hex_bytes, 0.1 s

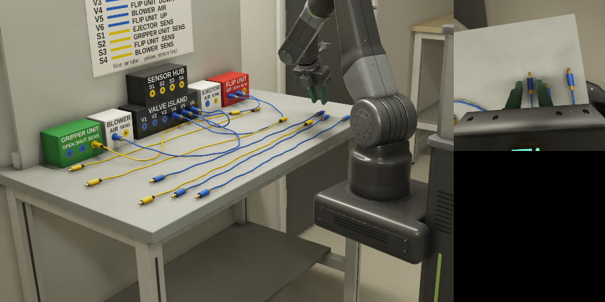R 273 535 1899, 27 91 30, 74 0 -67, 26. Base. Camera 589, -1 35 94, 100 4 0

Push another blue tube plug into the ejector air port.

7D2809868800800800C49800800800
